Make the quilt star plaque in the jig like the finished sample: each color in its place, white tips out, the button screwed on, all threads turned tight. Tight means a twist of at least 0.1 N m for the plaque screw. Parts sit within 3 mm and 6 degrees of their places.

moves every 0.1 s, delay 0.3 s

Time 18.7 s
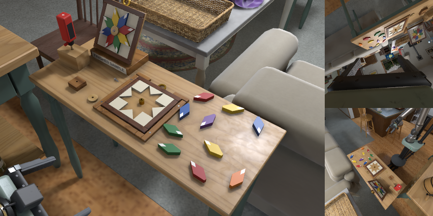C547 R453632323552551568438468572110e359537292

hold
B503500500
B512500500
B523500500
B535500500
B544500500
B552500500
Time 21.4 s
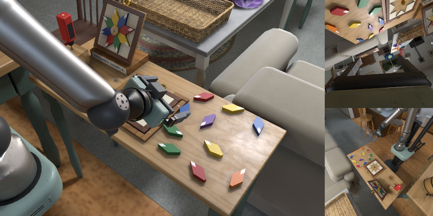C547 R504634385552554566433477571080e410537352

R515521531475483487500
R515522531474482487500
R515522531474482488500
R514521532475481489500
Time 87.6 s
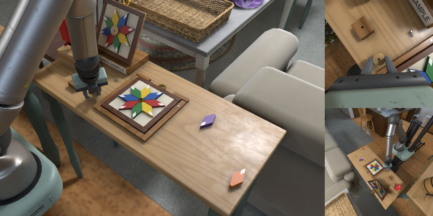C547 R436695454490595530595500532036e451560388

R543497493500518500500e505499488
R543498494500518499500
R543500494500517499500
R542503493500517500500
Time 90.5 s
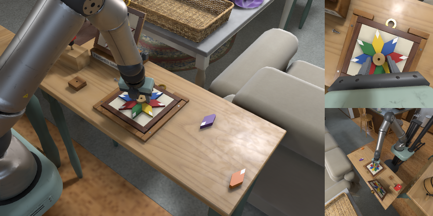C547 R480696446509595531596500473046e459564382

R476484531498474500500
R470493538498467501500
R468501540499465501500e529534508
R467505541501465501500
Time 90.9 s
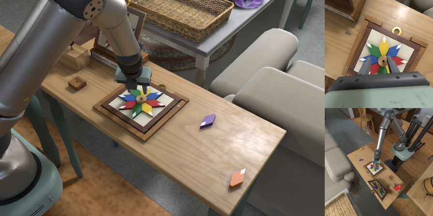C547 R473688454502595530600499495046e462564377

R468507540502466502500
R470513537503469502500
R475518532504473501500
R483519520503482501500
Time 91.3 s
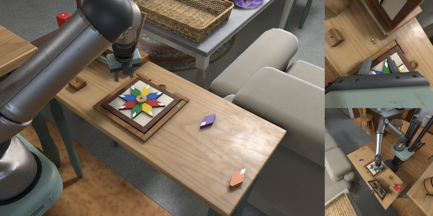C547 R459690472485595526588501547046e474581383

R492517509502492501500
R498510503
R499503501
R499500500500500500500
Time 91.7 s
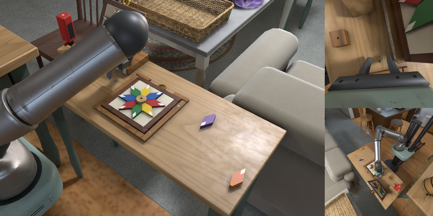C547 R452698481476594524571500570046e478595391

R500500500
hold
R500501500500500500478
R500504500
R500508500500499500500
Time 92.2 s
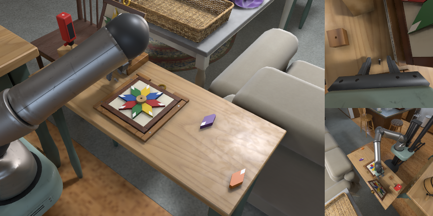C547 R452698482476594524571500570046e478595392

R500510500
R501509500
hold
R500501500
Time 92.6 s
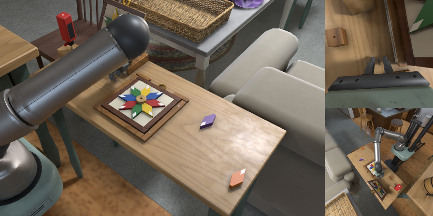C547 R451701482475594524570500571024e478597393

hold
hold
R500500499500500500476
hold
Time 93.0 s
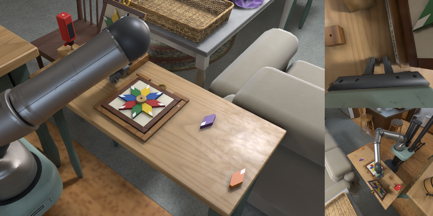C547 R452703482475594524570500571024e479598393

hold
hold
R500499500500499500500
R497497495500498500500e502499496
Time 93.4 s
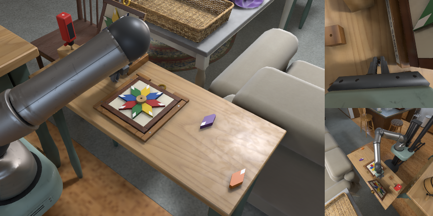C547 R452703481475594524570500571009e479598393

R492494488500496500500e502495492
R484495478500492499500e501491489
R477498470500489500500
R476500467500488500500
R478502469500489500500
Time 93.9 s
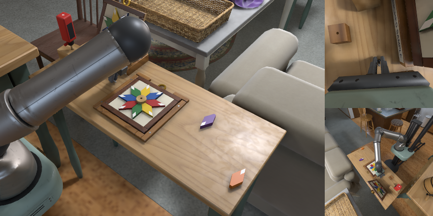C547 R448701476475594522565500576009e479595389

R483504477499492501500
R490505486499495501500
R496504494
R499501498500499500500
